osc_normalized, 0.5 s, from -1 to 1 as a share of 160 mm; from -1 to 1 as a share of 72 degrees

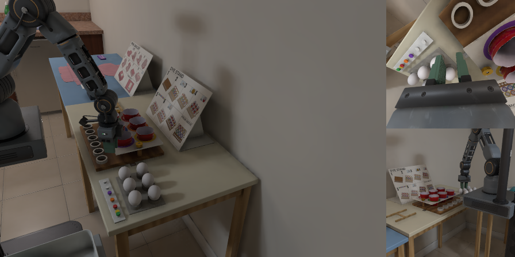R 395 -153 113, 0 0 -100, 50 87 1, 24. Base. Camera 220 -1051 705, 44 75 -49, 88 -48 6

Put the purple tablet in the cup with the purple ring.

[-0.233, -0.655, -0.209, 0.000, 0.000, 0.000, 0.49, 0.000, 0.000, 0.000]
